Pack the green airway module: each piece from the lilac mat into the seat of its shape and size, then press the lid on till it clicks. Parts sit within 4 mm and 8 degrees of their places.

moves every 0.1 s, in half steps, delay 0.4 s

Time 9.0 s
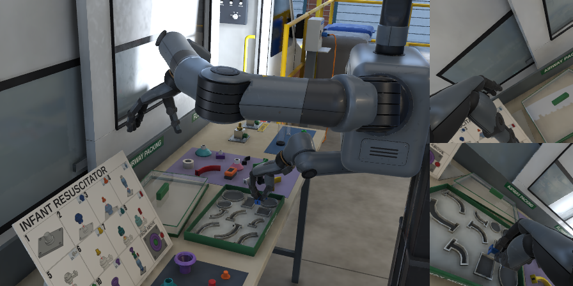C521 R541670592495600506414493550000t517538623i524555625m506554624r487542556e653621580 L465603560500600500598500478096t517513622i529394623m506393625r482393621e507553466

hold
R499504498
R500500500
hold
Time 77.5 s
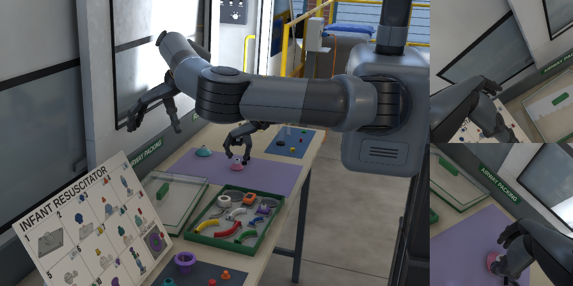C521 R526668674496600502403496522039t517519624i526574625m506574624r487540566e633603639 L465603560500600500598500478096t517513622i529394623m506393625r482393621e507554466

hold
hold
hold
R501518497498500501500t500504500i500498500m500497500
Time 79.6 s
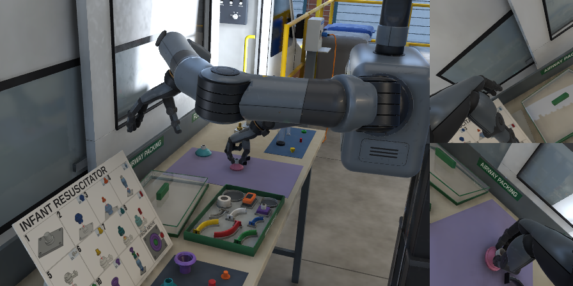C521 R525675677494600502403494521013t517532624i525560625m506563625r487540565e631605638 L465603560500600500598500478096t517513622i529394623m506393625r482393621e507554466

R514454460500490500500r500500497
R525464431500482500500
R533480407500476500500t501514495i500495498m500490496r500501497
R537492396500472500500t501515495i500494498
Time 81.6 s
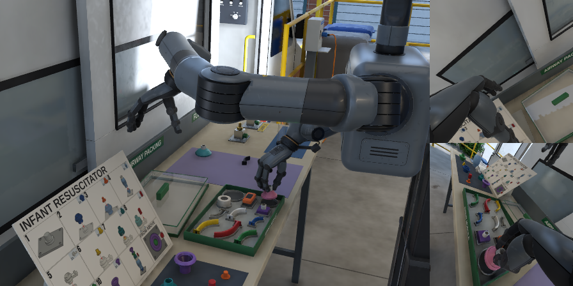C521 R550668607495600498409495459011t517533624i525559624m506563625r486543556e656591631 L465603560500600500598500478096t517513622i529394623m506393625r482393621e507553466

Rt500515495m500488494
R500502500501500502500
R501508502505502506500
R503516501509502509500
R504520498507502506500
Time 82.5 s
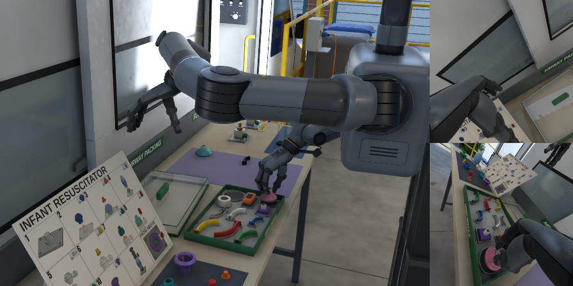C521 R550670607491600502409492459011t517533624i525559624m506562625r486543556e658593628 L465603560500600500598500478096t517513622i529394623m506393625r482393621e507553466

hold
R500500500
hold
Rt501512497i500497499m500491496
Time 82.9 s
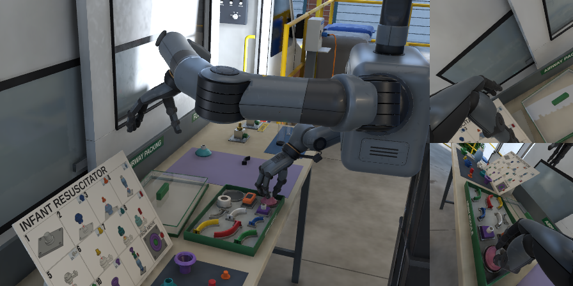C521 R551674607491600502409493459011t517533624i525559624m506562625r486543556e658595626 L465603560500600500598500478096t517513622i529394623m506393625r482393621e507553466

Rt500504499i500499500m500497499
R500498500t500499500i500501500m500501500
Rt500499500i500501500m500502500
Rt500499500i500502500m500502500
Rt500498500i500503500m500502500
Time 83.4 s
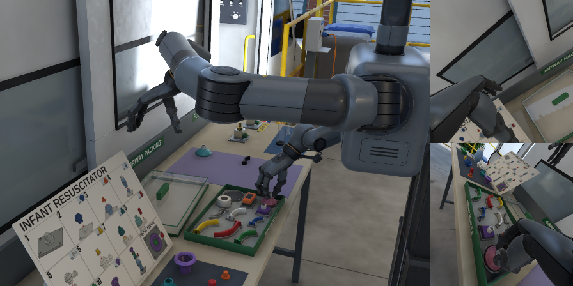C521 R550674607491600502409493459012t517533624i525559624m506562625r486543556e658595626 L465603560500600500598500478096t517513622i529394623m506393625r482393621e507553466

Rt500494500i501506500m500505500r500499502
R500496500i501506501r500499505
R500492500m500502500r500498507
R500478500t500499500r500498506
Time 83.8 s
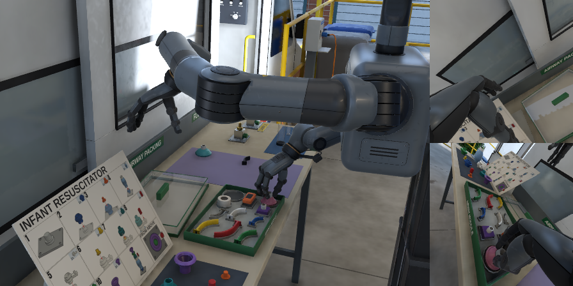C521 R550674607491600502409493460016t517530624i525560624m506565625r486543556e658595626 L465603560500600500598500478096t517513622i529394623m506393625r482393621e507553466

R501468506500502500500i500501500r500499505
R496468533500510500500r500500504
R490474562498520501500
R486486587498528501500i500501500
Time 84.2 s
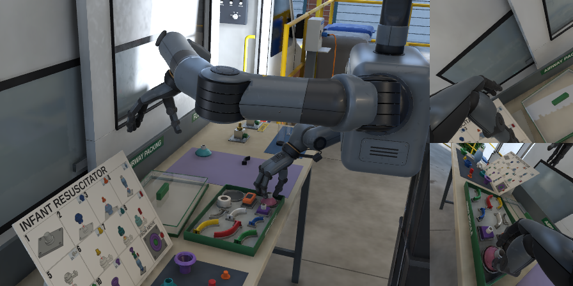C521 R550673607491600502409493459026t517525624i525567625m506569625r487541561e658595626 L465603560500600500598500478096t517513622i529394623m506393625r482393621e507553466

R484496596499532503500
R482500602499532503500e497520493
R482500602498532501500
R482498602498534501500
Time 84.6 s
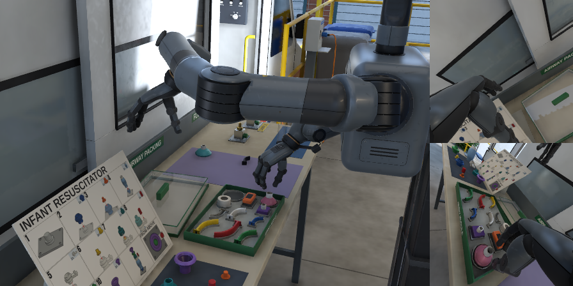C521 R549666614491600503406492466027t517525624i525568625m506568625r487540566e659591627 L465603560500600500598500478096t517513622i529394623m506393625r482393621e507553466

R484498601499534503500
R484500601499532503500
R483500599501532502500
R482498602501534502500
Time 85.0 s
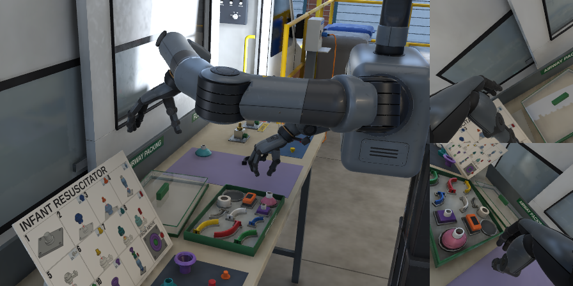C521 R546666635490599503401491489027t517525624i525568625m506568625r487540567e658594627 L465603560500600500598500478096t517513622i529394623m506393625r482393621e507554466

R483500599501532502500
R483500599501532502500
R483500599501532502500
R483502599501532502500
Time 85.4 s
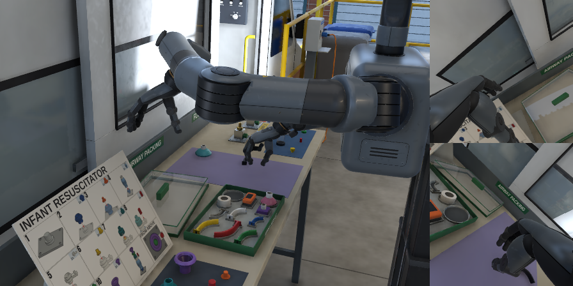C521 R542665657490599504402489514027t517525624i525568625m506568625r487540567e654599628 L465603560500600500598500478096t517513622i529394623m506393625r482393621e507554466

R483508595501532502500
R487522575501526502500
R489534552501518502500
R495534527
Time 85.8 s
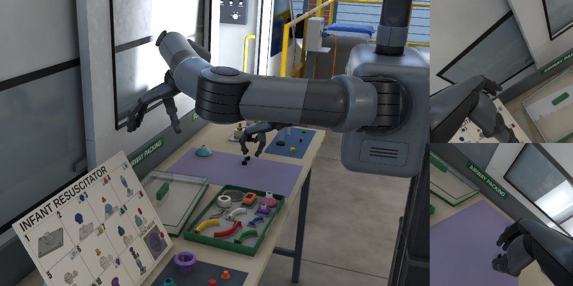C521 R538665679489599506408488537027t517525624i525568625m506568625r487540567e645606629 L465603560500600500598500478096t517513622i529394623m506393625r482393621e507554466

R498526510
R500514500
R499506498
R500502500500502500500
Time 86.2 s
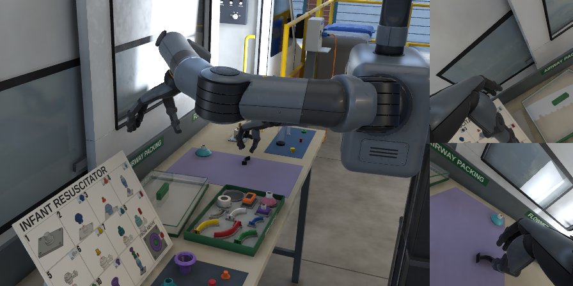C521 R535670696489599507417487554027t517525624i525568625m506568625r487540567e635612631 L465603560500600500598500478096t517513622i529394623m506393625r482393621e507554466

R500500500
hold
hold
hold
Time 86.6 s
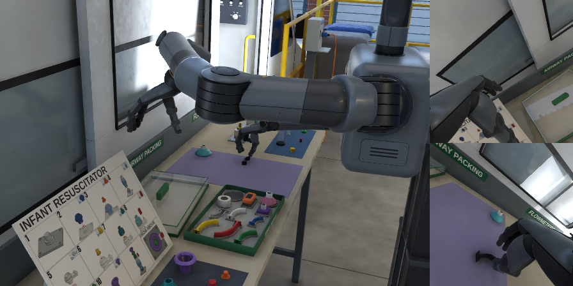C521 R535673697489599508417487555027t517525624i525568625m506568625r487540567e633613630 L465603560500600500598500478096t517513622i529394623m506393625r482393621e507554466

hold
R502500499
R503500501
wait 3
R499514498t500506500i499494500m500494500
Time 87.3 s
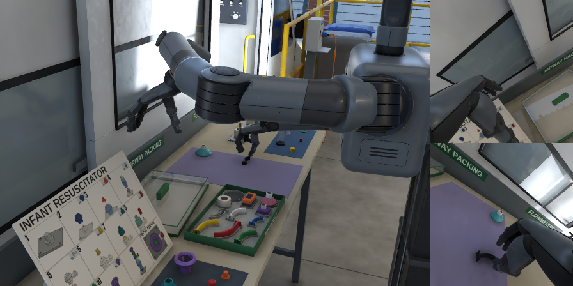C521 R535673697489599508418487556027t517525624i525568625m506568625r487540567e633613630 L465603560500600500598500478096t517513622i529394623m506393625r482393621e507554466

R499528498
R499530498t500506500i499494500m500494500
R500522500502500499500t500506500i499493500m500494500
Rt500506500i499494500m500494500
Rt500506500i499493500m500494500
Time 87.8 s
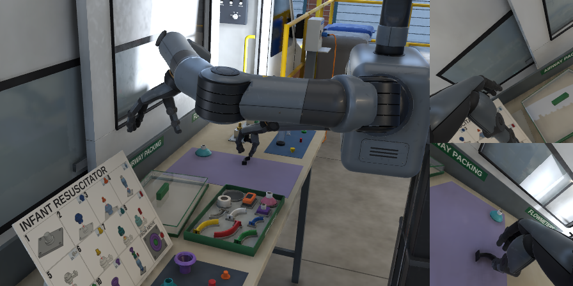C521 R535674697489599508418487556025t517526624i525567625m506567625r487540567e632613630 L465603560500600500598500478096t517513622i529394623m506393625r482393621e507554466

Rt500506499i499493499m500494499
Rt500506499m500494499
Rt501507498m500497499
Rt502513495i500494497m500496497r500500497
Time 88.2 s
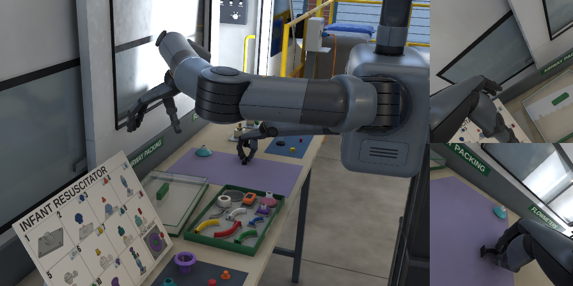C521 R535679697490599508418487556009t517534624i525559625m506559625r487540567e631615629 L465603560500600500598500478096t517513622i529394623m506393625r482393621e507554466

Rt502518493i499492496m500494496
Rr500500497
Ri499490497m500493497r500500497
R500500500r500500497
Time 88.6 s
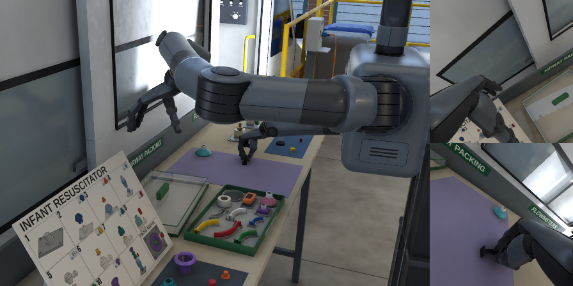C521 R535679697489599508418487556002t517536624i524555625m506555625r487540567e631615629 L465603560500600500598500478096t517513622i529394623m506393625r482393621e507554466

R500498500r500500497
R500488500
R498478496500496500500i499490496r500500497
R490476483500480500500
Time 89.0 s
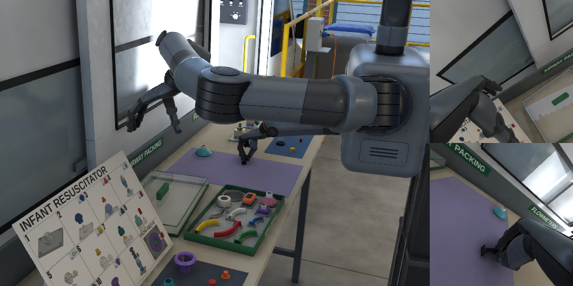C521 R535679697489599508418487556001t517538623i524555625m506555624r487541563e631615629 L465603560500600500598500478096t517513622i529394623m506393625r482393621e507554466

R478482468499460498500
R467490454498442496500r500501498
R459496442498430496500e476426565
R457498438498424496500e459450548
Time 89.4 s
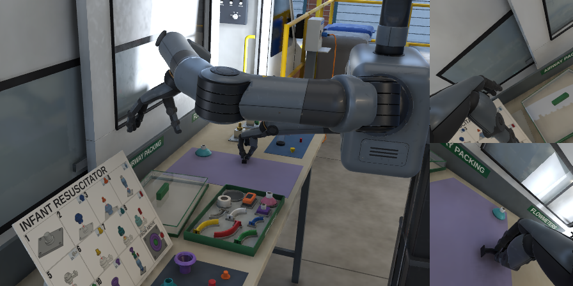C521 R535677697489599508417487555001t517538623i524555625m506555624r487541560e632614629 L465603560500600500598500478096t517513622i529394623m506393625r482393621e507554466

R457498438499424498500r500502499
R454496436499422498500
R454496436501422497500
R456498435501422497500
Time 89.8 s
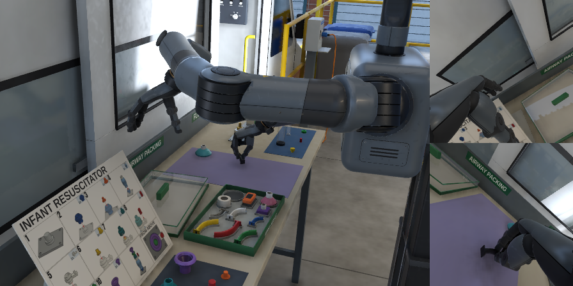C521 R529675687489599504402489519001t516538623i524555625m506555624r487541557e631601640 L465603560500600500598500478096t517513622i529394623m506393625r482393621e507554466

R456498437501424497500
R458498440501430497500
R462500449501440497500
R475510466501458497500
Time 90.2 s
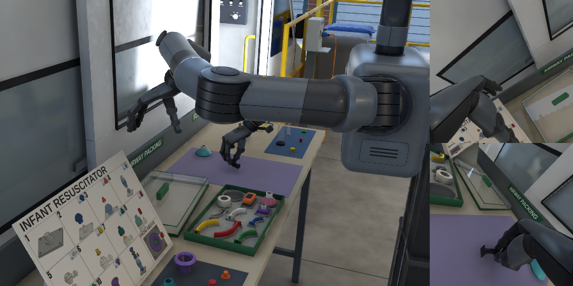C521 R519675674491600499407491464001t516538623i524555625m506555624r486543556e618600645 L465603560500600500598500478096t517513622i529394623m506393625r482393621e507554466

R487520482499476498500
R498520492500490500500
R501516497
hold
